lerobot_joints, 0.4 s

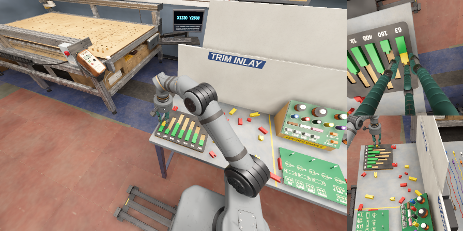R joints -6 -52 51 63 -21 78 7, 458 424 25, -1 1 -100, -49 87 2, 32. Torso joints 705. Base. Camera 12 196 680, 60 23 -77, 35 -94 0
{"j1.pos": -6.5, "j2.pos": -52.2, "j3.pos": 50.8, "j4.pos": 62.8, "j5.pos": -21.1, "j6.pos": 78.2, "j7.pos": 6.9, "grip.pos": 25, "t1.pos": 704.6, "forward.pos": 0.0, "left.pos": 0.0, "turn_left.pos": 0.0}

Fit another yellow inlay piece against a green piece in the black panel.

{"j1.pos": -5.6, "j2.pos": -52.6, "j3.pos": 47.6, "j4.pos": 63.2, "j5.pos": -22.3, "j6.pos": 81.6, "j7.pos": 7.6, "grip.pos": 25, "t1.pos": 704.0, "forward.pos": 0.0, "left.pos": 0.1, "turn_left.pos": 0.0}
